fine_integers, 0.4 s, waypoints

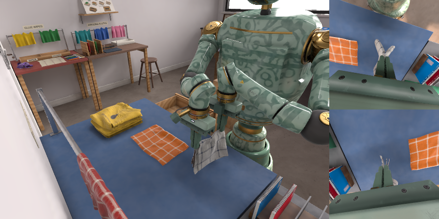R 506 62 925, 5 0 -100, 5 -100 0, 2. L 361 59 927, 7 0 -100, -6 100 0, 2. Base. Camera 904 426 1376, -52 -69 -50, -78 62 -4
50596,6186,92526,31364,784,745,211,36131,5914,92699,-943,30694,11,213,0,0,0

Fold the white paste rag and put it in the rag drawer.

50591,6190,92527,31365,788,743,0,36128,5912,92702,-945,30684,16,0,-260,-488,-653
